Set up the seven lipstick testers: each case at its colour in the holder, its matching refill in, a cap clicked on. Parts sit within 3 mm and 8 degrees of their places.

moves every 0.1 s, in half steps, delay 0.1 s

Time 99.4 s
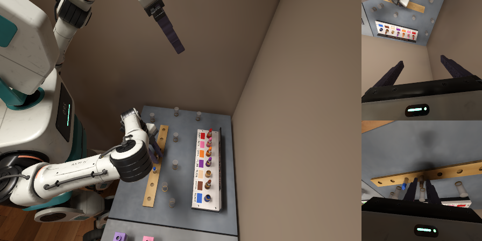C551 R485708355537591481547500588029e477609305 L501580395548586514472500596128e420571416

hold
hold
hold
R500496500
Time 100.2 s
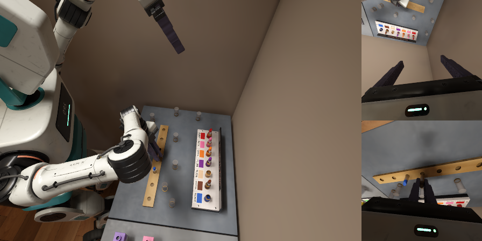C551 R486703355537591481546500589014e476607304 L501580395548586514472500596128e420571416

R572446477
R585462470
R594474468
R596480468
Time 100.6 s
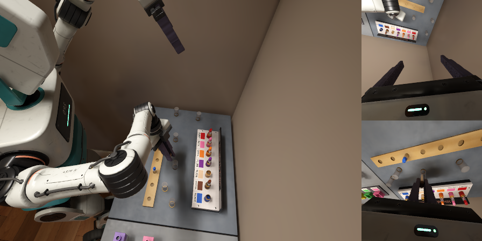C551 R503692349537591480547500588014e475602294 L501580395548586514472500596128e420571416

R596486468
R596488466
R596490466
R594494468
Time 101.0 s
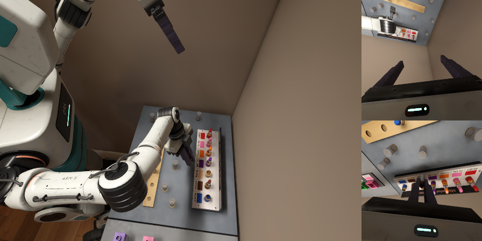C551 R524689342537591480547500588014e476604288 L501580395548586514472500596128e420571416

R587498471
R575502475
R547510485
R521516495
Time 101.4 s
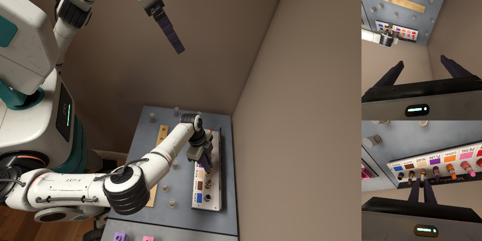C551 R542689336537591480547500588014e477609288 L501580395548586514472500596128e420571416

R508512499
hold
hold
hold
hold
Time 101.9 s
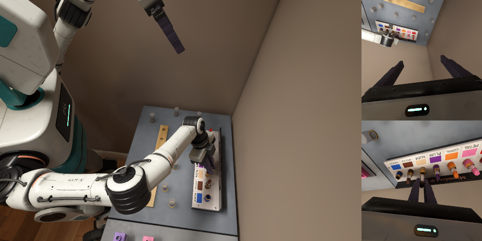C551 R543691335537591480547500588014e478611288 L501580395548586514472500596128e420571416

R498504502
R498512502
R500518502e501502506
R500522500
R500520500
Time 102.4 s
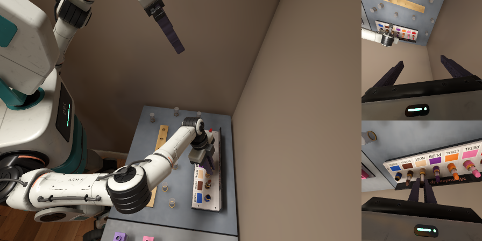C551 R543694336537591480547500588014e478611289 L501580395548586514472500596128e420571416

R500520500500500500515
R500510500
R500504500
hold
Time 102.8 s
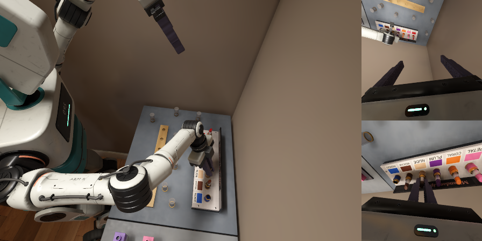C551 R543697336537591480547500588014e478613290 L501580395548586514472500596128e420571416

hold
hold
R500494500
R498474500
